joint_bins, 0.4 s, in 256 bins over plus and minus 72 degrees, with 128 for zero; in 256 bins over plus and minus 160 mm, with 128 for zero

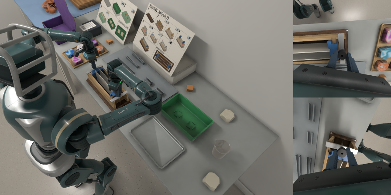R joints 94 26 -97 108 -88 84 152, 400 -53 122, 0 0 -100, -94 -34 0, 27. L joints 90 51 -92 106 -91 88 -152, 451 224 123, 1 0 -100, 45 89 0, 27. Torso joints 415. Base. Camera -71 -669 1087, 46 39 -80, 66 -75 1

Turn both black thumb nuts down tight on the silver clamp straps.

128 128 128 128 128 128 129 0 128 128 128 128 128 128 127 0 128 128 128 128
